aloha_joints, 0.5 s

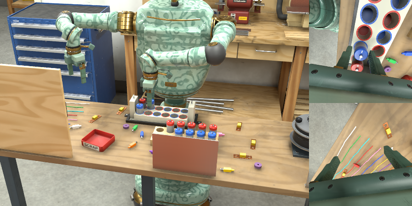R joints 119 89 -107 124 -125 115 -145, 348 -411 177, 0 0 -100, 62 78 0, 110. L joints 96 1 -103 105 113 -93 42, 337 -61 77, 1 0 -100, 100 0 1, 42. Torso joints 341. Base. Camera 1828 294 917, -85 -19 -49, -21 98 -1
[1.668, 0.020, -1.792, 1.825, 1.970, -1.628, 0.737, 0.38, 2.077, 1.552, -1.873, 2.165, -2.180, 2.009, -2.525, 1.00, 0.341, 0.000, 0.000, 0.000]

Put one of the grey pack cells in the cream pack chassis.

[1.711, 0.027, -1.761, 1.837, 2.032, -1.654, 0.743, 0.35, 2.075, 1.552, -1.875, 2.165, -2.180, 2.005, -2.522, 1.00, 0.342, 0.000, 0.000, 0.000]
